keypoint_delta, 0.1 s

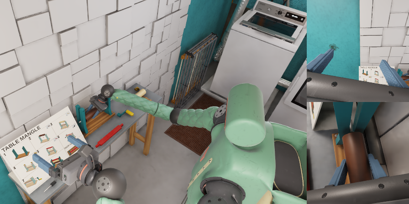R -282 1201 1150, -51 82 -25, -77 -31 55, 47. L -218 609 433, -83 7 55, 55 25 80, 110. Base. Camera 2090, 8 67 74, 99 -11 0

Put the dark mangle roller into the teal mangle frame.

R500501500516507489483494512 L500500500 B500500500
